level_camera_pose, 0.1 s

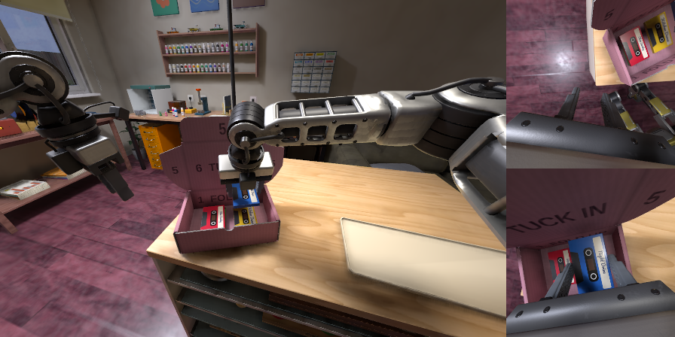R -23 261 361, -7 91 40, 99 0 16, 63. L -279 208 289, 9 99 14, 86 0 -51, 40. Base. Camera 1167, 0 48 88, 100 0 0
R494565340493591540599500516063 L430552322509599514586500449040 B500500500

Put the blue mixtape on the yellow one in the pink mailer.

R494574340494591540599500516053
